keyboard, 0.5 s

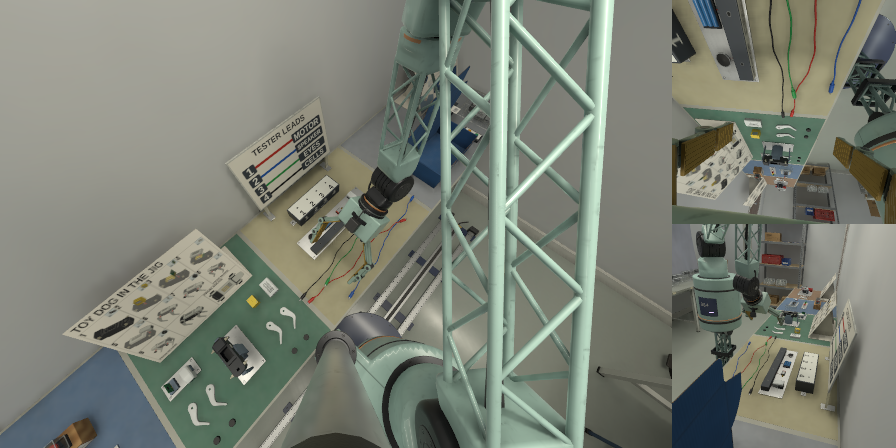R -17 753 195, -49 74 -45, 68 0 -74, 176. Base. Head 42 66. Camera 940, 0 91 41, 100 0 0

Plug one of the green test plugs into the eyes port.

> d11 f71 w11 k1 q9 j1 x64
